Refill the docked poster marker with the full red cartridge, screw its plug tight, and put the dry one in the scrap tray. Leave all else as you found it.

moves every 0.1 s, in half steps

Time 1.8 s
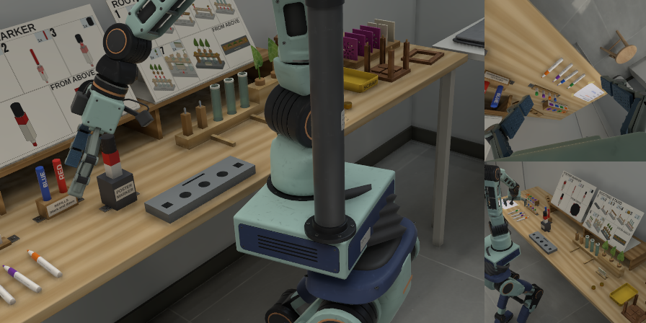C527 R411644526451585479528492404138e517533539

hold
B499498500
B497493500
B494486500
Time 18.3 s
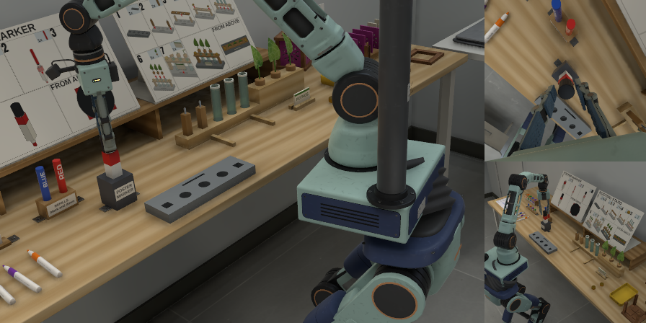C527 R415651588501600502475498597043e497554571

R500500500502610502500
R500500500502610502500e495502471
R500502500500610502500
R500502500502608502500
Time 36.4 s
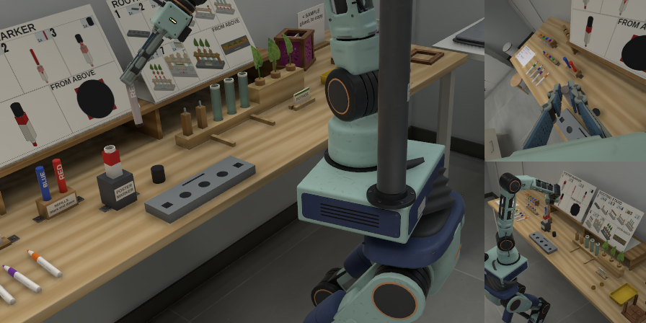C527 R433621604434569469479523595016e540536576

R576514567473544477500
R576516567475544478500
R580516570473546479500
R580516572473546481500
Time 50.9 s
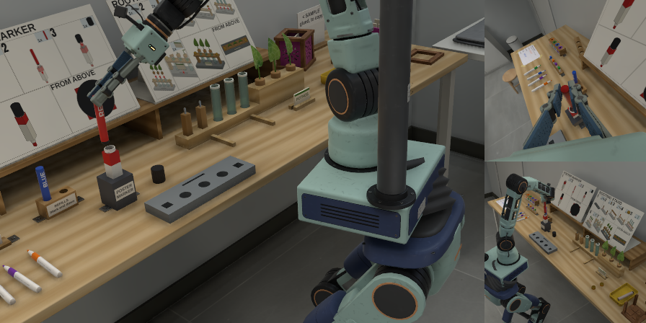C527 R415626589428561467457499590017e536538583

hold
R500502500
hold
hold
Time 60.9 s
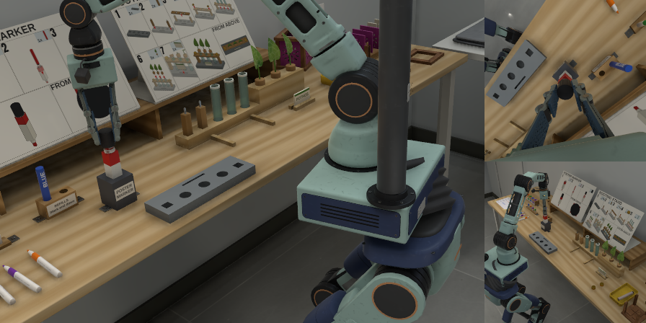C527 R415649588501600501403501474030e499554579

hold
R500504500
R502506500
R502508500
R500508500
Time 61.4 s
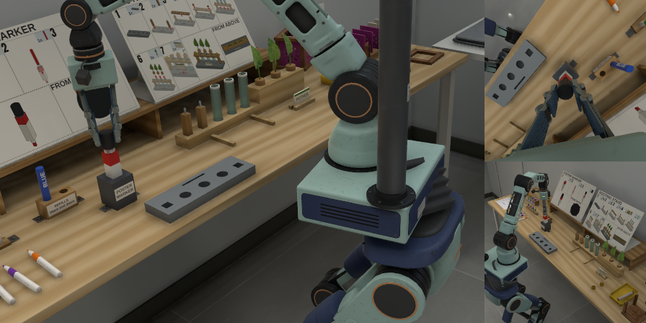C527 R415650588501600501403501474030e499554579

R500510500
R500510500
R500508500
R500500500
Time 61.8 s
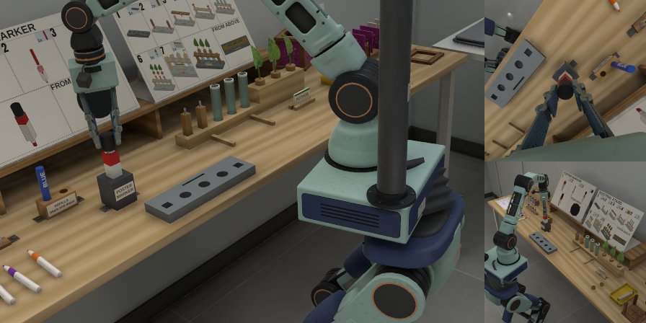C527 R415651588500600501403501474030e498554580

hold
hold
hold
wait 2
R500500500500542500500
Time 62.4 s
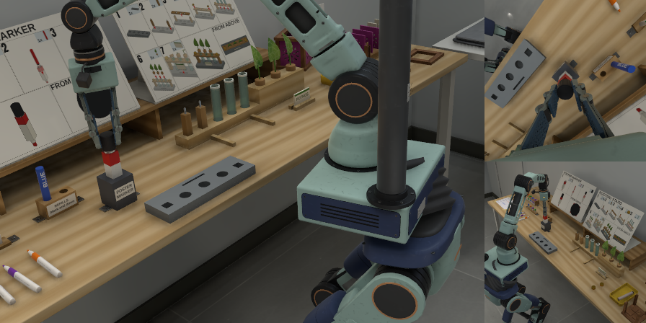C527 R415651588501600501403501478030e499554580

R500500500502586500500
R500500498502602500500
R500500498502602500500
R500502500500604500500
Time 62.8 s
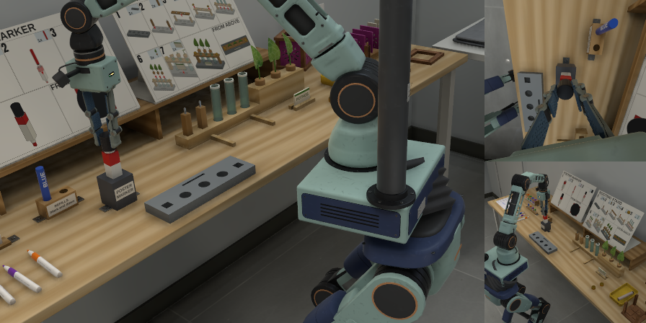C527 R415651588501600501414500552030e498554575

R500502500500602500500
R500502500502602500500
R500502500502602498500
R500502500502602498500
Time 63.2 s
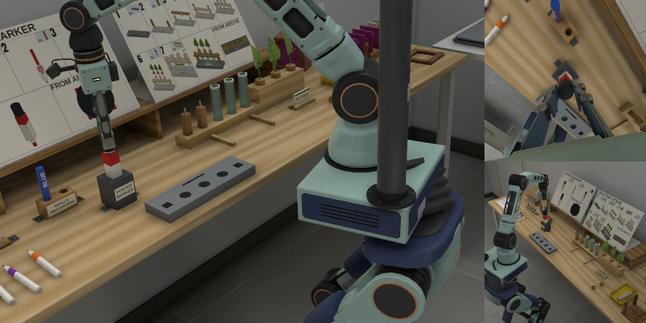C527 R415651588501600501475499597030e497554571

R502502500502602500500
R502502500502602500500
R502502500502600498500
R500502500502602498500
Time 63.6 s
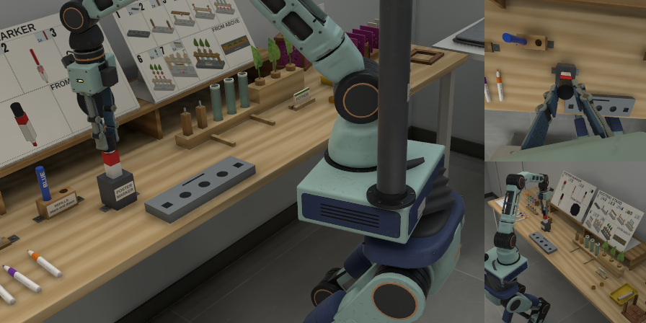C527 R415651588500600501549499587030e496554566

R502502500502604498500
R502502500502604498500
R502502500502602498500
R502504500502602498500
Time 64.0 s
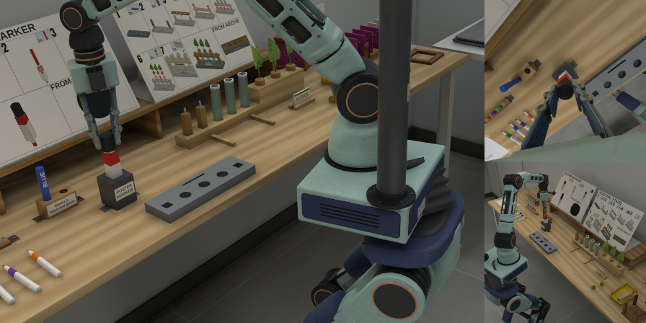C527 R415651588500600501596500526030e495555562

R502504500502602498500e489510470
R502504500502602498500
R502504500503602496500
R502504500503602496500
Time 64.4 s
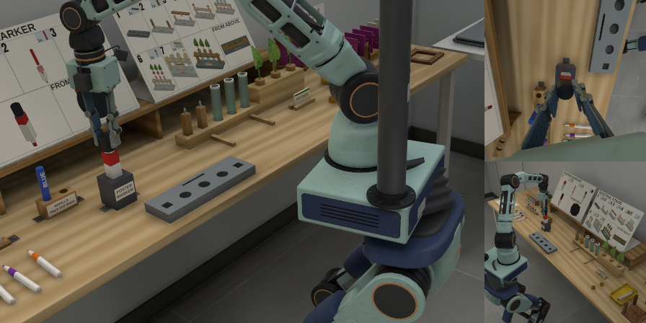C527 R415651588500600501591501460030e493556556

R502504500502602498500
R502504500502602498500
R502504500500594498511
R502504500500558498500
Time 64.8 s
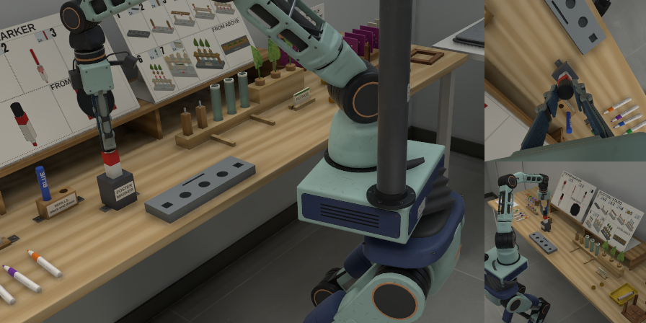C527 R415651588500600501534501406033e492558551

R502504500500520498500
R500500502500504498500
R498500500500492498500
R498500500500454500500
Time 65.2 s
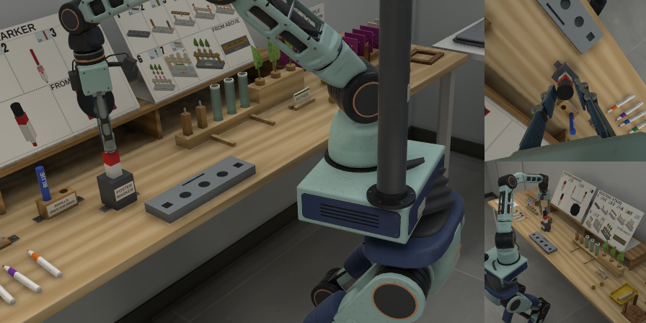C527 R415652588501600501537501407042e491558551

R500500500498414500500
R502498500498394500500
R500498500498390500500
R500498500498390500500
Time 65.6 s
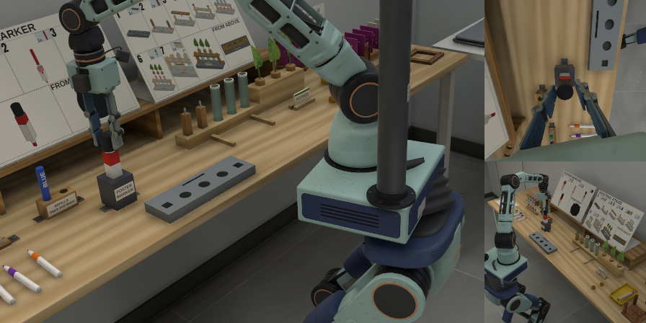C527 R415651588501600501592500461042e493556556

R500500500498390500500
R500500498498392500500
R498500498498394500500
R498500500498392500500
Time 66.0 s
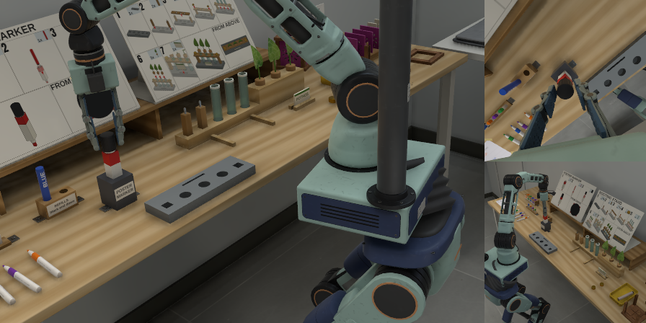C527 R415651588501600501591499541042e494555562

R500500500498392500500e503496517
R500500500498392500500
R500500500498392500500
R500500502498392500500
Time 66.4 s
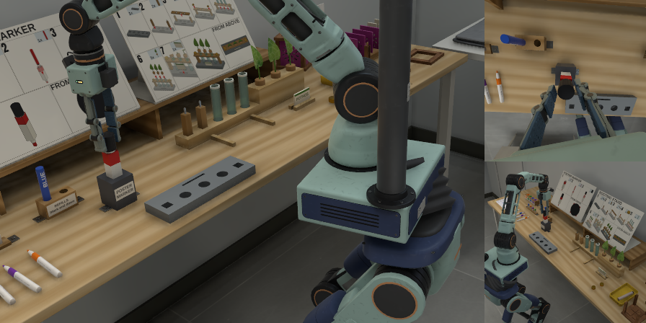C527 R415651588501600501532499595042e495554566

R500498500500390500500
R500498498500392500500
R500500500498392498500
R500500502498390498500
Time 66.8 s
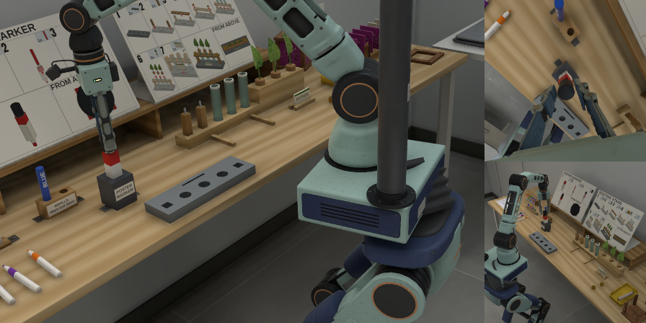C527 R415651588501600502453499588042e497554571

R500500500498392500500
R500500498498390500500
R500500500498392500500
R500500500498390500500
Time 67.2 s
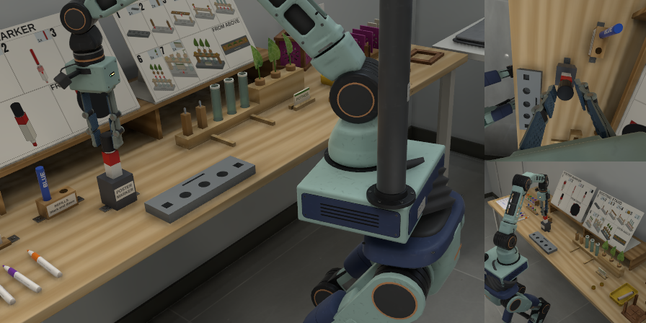C527 R415651588501600501403500526042e498554576

R502500500498390500500
R500500500498390500500
R500500500498398500500
R500500500500436500500
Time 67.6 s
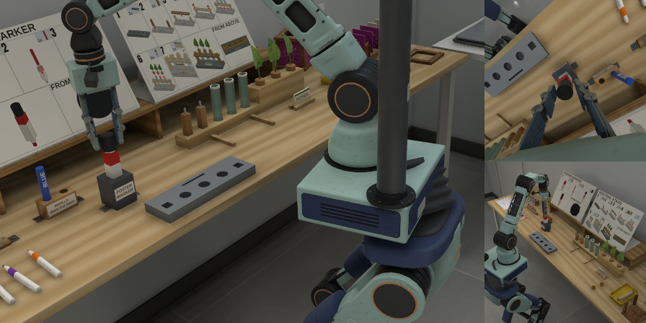C527 R415651588501600501413501452042e499555582

R500500500
R498500500500498500500
R498500500500500500479
hold
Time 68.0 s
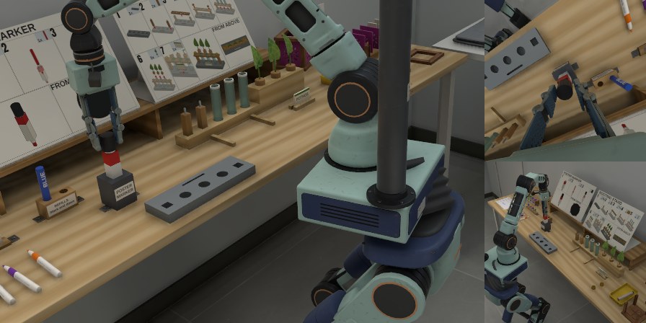C527 R415651588501600501415501448039e499555582

hold
hold
hold
hold
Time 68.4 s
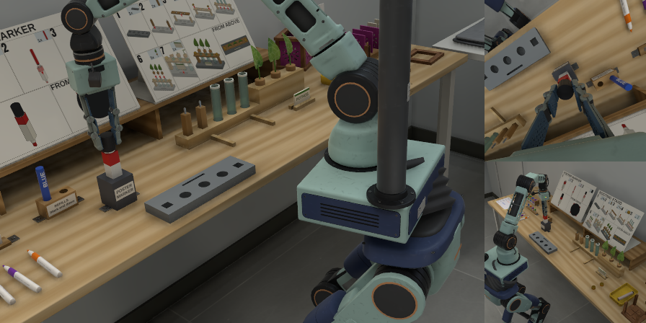C527 R415651588501600501415501448031e499555582

R500500500500508500500
R500500500500546500500
R500500500500586500500e496496473
R500500500502606500500
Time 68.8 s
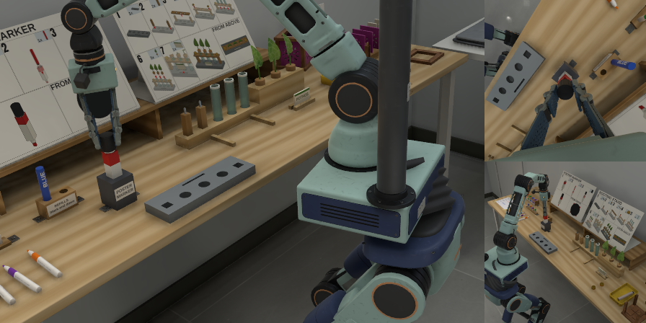C527 R415651588501600501401501490031e498555580

R500500500502610500500
R502500500502608500500
R502500500502608500500
R502500500502610500500
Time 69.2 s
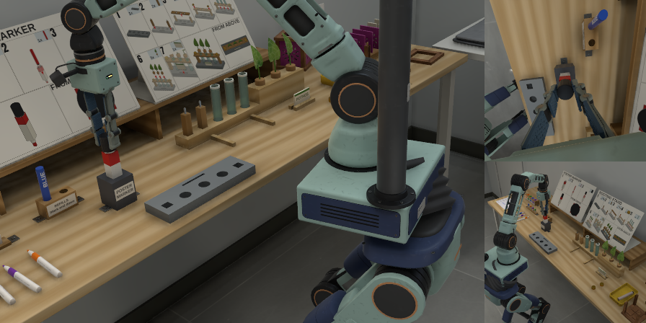C527 R415651588500600501425499566031e498554574

R502502500502608498500
R500502500502608498500
R500502500500610498500
R502502500500610500500
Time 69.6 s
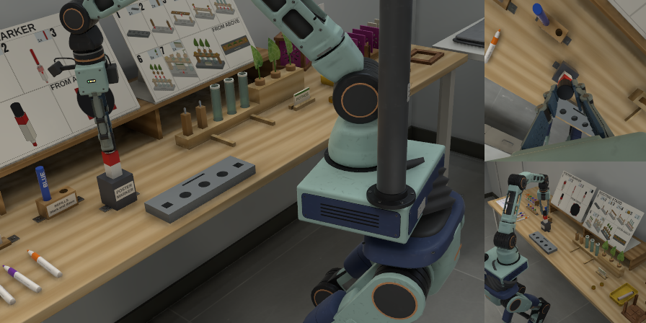C527 R415651588501600501497499600031e496554569

R502502500502610500500
R502502498502608498500
R500502500502608498500
R500502500502608498500
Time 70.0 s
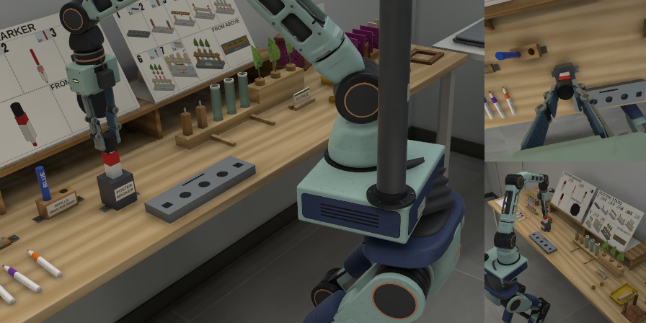C527 R415651588501600501571499570031e495554565

R502502500502610500500
R502502500502610500500
R502502500502608498500
R500502500502608498500
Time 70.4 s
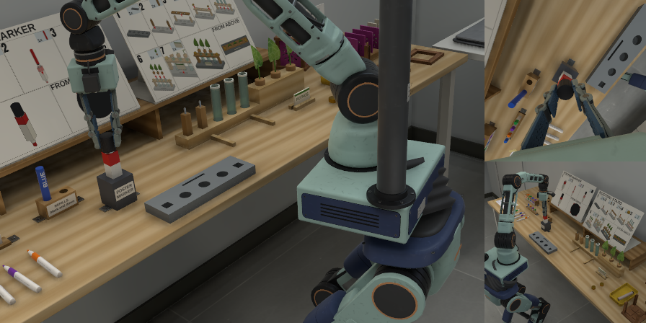C527 R415651588500600501600500495031e494555560

R502502500502610498500
R502504500502610498500e487514467
R502504500502608498500
R502504500502608498500
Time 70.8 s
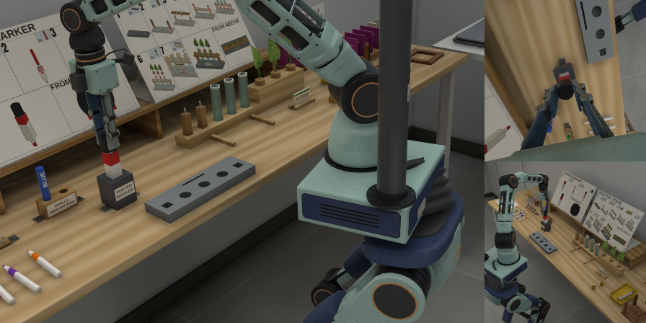C527 R415651588500600501564501423031e492557554

R500504500500600498511
R500504500500564498500
hold
R500498500500504500500
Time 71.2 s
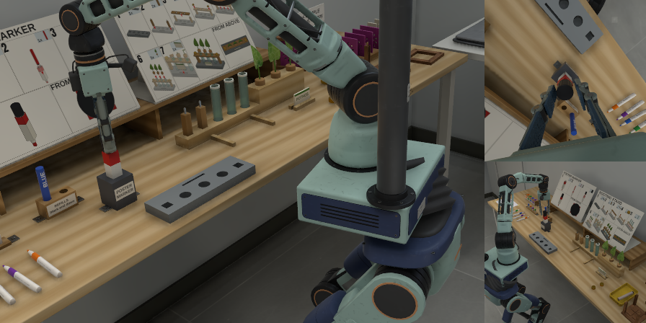C527 R415652588501600501531501405042e491559551

R500498500500500500500
hold
hold
R500500500500454500500
